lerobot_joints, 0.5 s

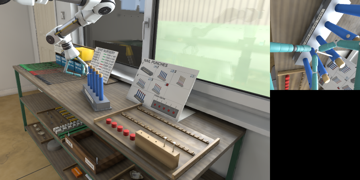R joints 27 90 -58 114 58 -78 138, 345 -642 152, -10 -38 -92, -22 -89 40, 20, tips 0 -17 167, 14 8 167, -14 8 167. Torso joints 489. Base. Camera -739 -121 509, 71 -62 -34, -64 -76 4
{"j1.pos": 26.6, "j2.pos": 90.2, "j3.pos": -58.3, "j4.pos": 114.1, "j5.pos": 58.1, "j6.pos": -78.1, "j7.pos": 137.7, "grip.pos": 12, "thumb_x.pos": 0.0, "thumb_y.pos": -17.1, "thumb_z.pos": 167.2, "index_x.pos": 14.3, "index_y.pos": 8.4, "index_z.pos": 167.2, "middle_x.pos": -14.1, "middle_y.pos": 7.8, "middle_z.pos": 167.2, "t1.pos": 489.1, "forward.pos": 0.0, "left.pos": 0.0, "turn_left.pos": 0.0}

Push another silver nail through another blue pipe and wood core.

{"j1.pos": 26.5, "j2.pos": 85.8, "j3.pos": -58.6, "j4.pos": 115.4, "j5.pos": 50.9, "j6.pos": -86.4, "j7.pos": 142.1, "grip.pos": 12, "thumb_x.pos": 0.0, "thumb_y.pos": -17.1, "thumb_z.pos": 167.3, "index_x.pos": 14.6, "index_y.pos": 8.2, "index_z.pos": 166.8, "middle_x.pos": -14.4, "middle_y.pos": 8.1, "middle_z.pos": 166.8, "t1.pos": 489.1, "forward.pos": 0.0, "left.pos": 0.0, "turn_left.pos": 0.0}
